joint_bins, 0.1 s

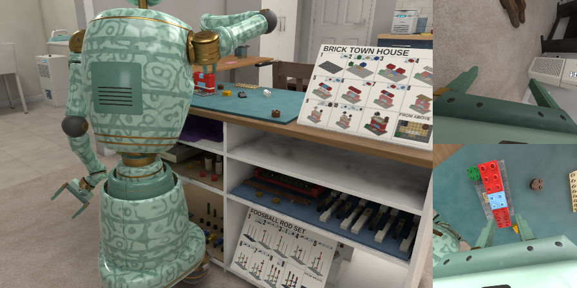R joints 129 42 -101 117 137 -104 54, 477 -165 901, 1 -1 -100, 79 -62 1, 43. L joints -15 0 3 63 114 81 17, 18 392 361, -43 63 -64, -4 70 72, 110. Torso joints 161. Base. Camera -1089 -561 1148, 91 21 -36, 22 -97 -1

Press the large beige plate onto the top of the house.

128 132 129 120 130 123 118 101 128 128 128 128 128 128 128 255 128 128 128 128
